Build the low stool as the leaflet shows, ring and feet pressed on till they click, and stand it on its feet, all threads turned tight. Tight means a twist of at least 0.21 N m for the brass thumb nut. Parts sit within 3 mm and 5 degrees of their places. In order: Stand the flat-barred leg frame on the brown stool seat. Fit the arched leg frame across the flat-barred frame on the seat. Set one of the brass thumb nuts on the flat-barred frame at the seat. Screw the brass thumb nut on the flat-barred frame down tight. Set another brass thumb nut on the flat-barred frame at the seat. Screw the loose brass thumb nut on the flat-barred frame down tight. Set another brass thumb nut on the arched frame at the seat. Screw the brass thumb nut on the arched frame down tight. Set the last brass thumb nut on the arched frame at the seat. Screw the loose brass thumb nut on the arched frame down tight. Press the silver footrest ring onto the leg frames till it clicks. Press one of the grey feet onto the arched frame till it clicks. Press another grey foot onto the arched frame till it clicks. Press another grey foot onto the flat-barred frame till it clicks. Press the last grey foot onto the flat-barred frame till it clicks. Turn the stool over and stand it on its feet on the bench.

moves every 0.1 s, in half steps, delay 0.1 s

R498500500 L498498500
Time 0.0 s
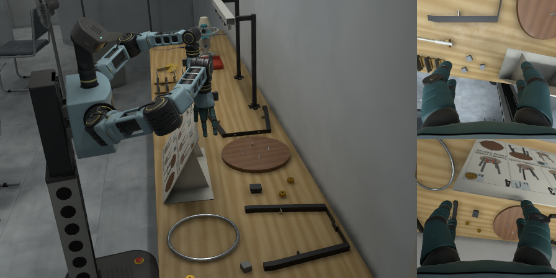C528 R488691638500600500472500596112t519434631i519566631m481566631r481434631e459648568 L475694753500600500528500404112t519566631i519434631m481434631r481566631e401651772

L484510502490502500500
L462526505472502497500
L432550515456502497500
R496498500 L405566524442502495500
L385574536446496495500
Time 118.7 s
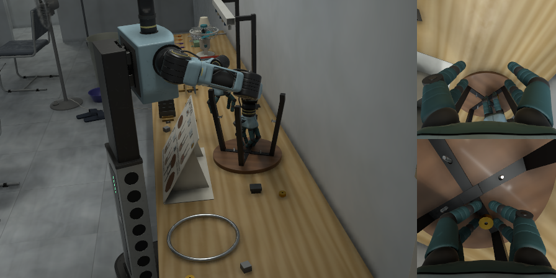C528 R530750713493600494436500577012t519484630i519512629m481519631r481480631e527659649 L504725750500600500588500547070t518543631i519457631m481457631r481543631e436681784

R501500494500468500500r500500499
R508500487500394500500r500501500
R512498484500358500500i500502500
R514498486500348502500
R518498488500348502500r500502499
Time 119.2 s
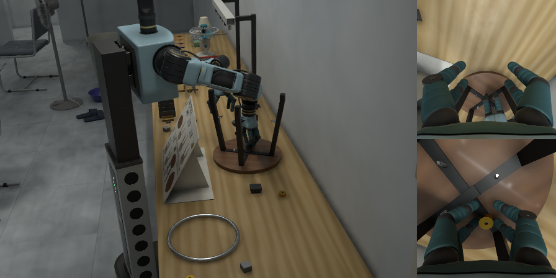C528 R530751713494600493428500569022t519480631i519519631m481520631r481479631e527659649 L504725750500600500588500547070t518543631i519457631m481457631r481543631e436681784

R519498493500352500500r500503499
R519500496500360500500t500504500i500495500m500495500r500502499
R516498500500370500500r500501500
R514498504500386500500t500502500i500498500m500499500
R510498503500420498500t500501499i500497498m500494498r500507498
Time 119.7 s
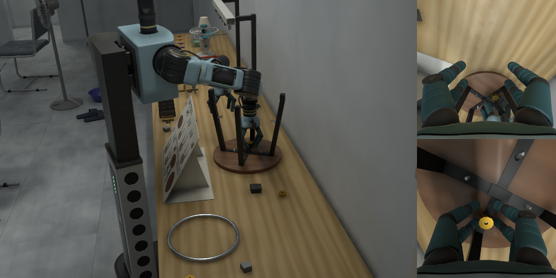C528 R534751711501600491403499477018t519483631i519517631m481520632r481478631e527657651 L504725750500600500588500547070t518543631i519457631m481457631r481543631e436681784

Rt500505498i500491496m500487495r500514496
Rt500510496i500484493m500480492r500520493
Rt500509496m500480492r500519492
Rm500481492
Rt500502499i500496498
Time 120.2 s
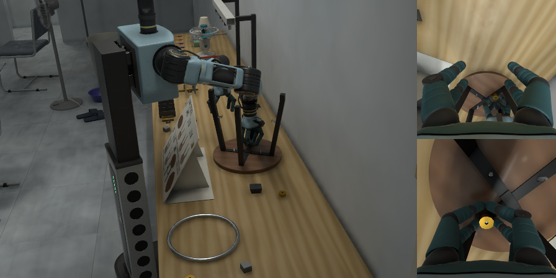C528 R536750712505600492417500445000t519490628i519506627m481518631r481482631e528656651 L504725750500600500588500547070t518543631i519457631m481457631r481543631e436681784

R496500497500526500500t500495502i500506503m500491497r500508497
R491500495500572500500t500492503i500511504m500496499r500503499e497502504
R483500492500616500500i500510504
R479500493500644500500t500501500i500501500m500489496r500510497
R478500497500654500500t500508497i500489495m500481492r500518493
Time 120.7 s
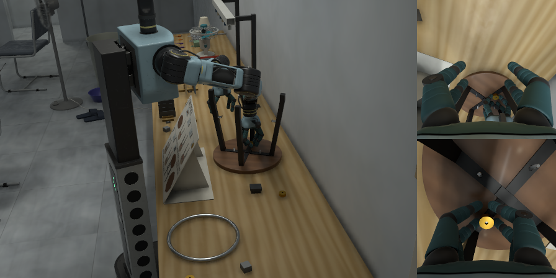C528 R535750712503600491404500471011t519485630i519512629m481519631r481481631e527656651 L504725750500600500588500547070t518543631i519457631m481457631r481543631e436681784

R477500503500656500500t500509496i500487494m500480492r500519492
R479500507500654500500
R481500509500650500500t500502499i500496498
R484498512500638500500t500501500i500498499m500483493r500517494
R488498513500622500500t500496502i500505502m500490497r500510497
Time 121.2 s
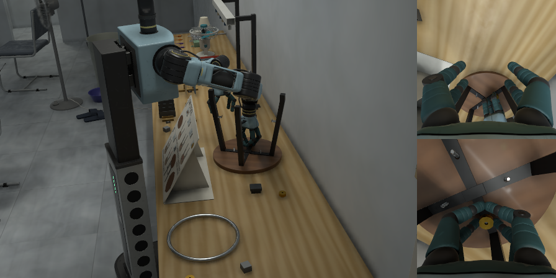C528 R530751713494600493428500569000t519491627i519504626m481518631r481481630e527659649 L504725750500600500588500547070t518543631i519457631m481457631r481543631e436681784

R493498507500566500500t500491504i500513505m500499500r500502500
R499498496502484500500t500490503i500515505m500502500r500499500
R504500486502410500500m500502500r500499500
R508500483500366500500
R514500484500348500500r500501500
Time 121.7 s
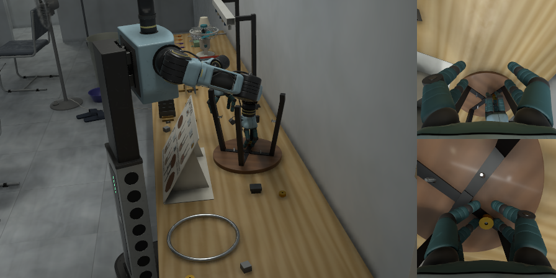C528 R529751714492600496451500587019t519482631i519517630m481520631r481479631e527660648 L504725750500600500588500547070t518543631i519457631m481457631r481543631e436681784

R518498488500346500500e504480519
R519498491500346500500m500499500r500502500
R521498495498344500500r500502500
R520498499498342500500t500504500i500496500m500495500r500501500
R521498507500342500500m500499500r500501500
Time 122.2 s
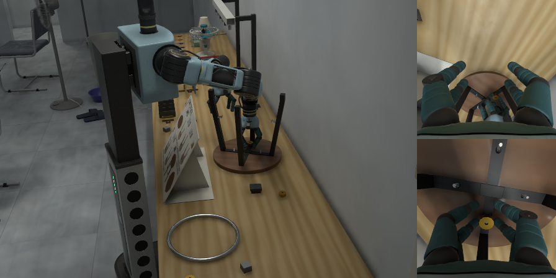C528 R533751711500600491400500502023t519480631i519519631m481521631r481479631e527657651 L504725750500600500588500547070t518543631i519457631m481457631r481543631e436681784

R513498506500394500500
R502498500500486500500t500501499i500497499m500495498r500507498
R489500494500574498500t500504498i500491497m500487496r500514496
R481500491500628498500t500509496i500485493m500480492r500520492
R477498493500650500500i500486493m500480492r500519492
